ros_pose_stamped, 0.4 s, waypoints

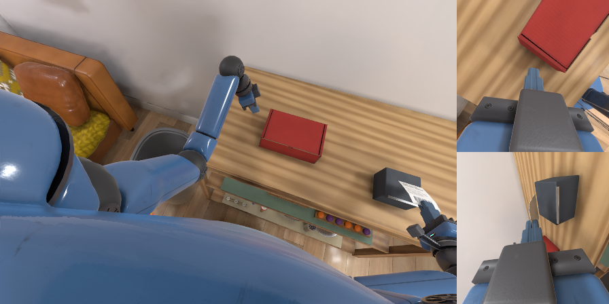R 414 -483 166, 90 -2 -43, -43 1 -90, 0. L 617 96 137, 18 -39 -91, -91 -42 0, 0. Base. Camera 90 21 792, 43 15 -89, 33 -94 0
right_pose: {position: {x: 0.4140, y: -0.4826, z: 0.1665}, orientation: {x: -0.591, y: 0.603, z: -0.382, w: 0.375}}
right_gripper: {position: 0.0003}
left_pose: {position: {x: 0.6172, y: 0.0959, z: 0.1372}, orientation: {x: 0.821, y: -0.528, z: 0.183, w: 0.117}}
left_gripper: {position: 0.0000}
base: {forward: 0.0000, left: 0.0000, turn_left: 0.000}

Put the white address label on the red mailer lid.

right_pose: {position: {x: 0.4325, y: -0.4687, z: 0.1725}, orientation: {x: -0.590, y: 0.602, z: -0.383, w: 0.376}}
right_gripper: {position: 0.0000}
left_pose: {position: {x: 0.6170, y: 0.0957, z: 0.1370}, orientation: {x: 0.822, y: -0.527, z: 0.180, w: 0.119}}
left_gripper: {position: 0.0012}
base: {forward: 0.0005, left: -0.0001, turn_left: 0.000}
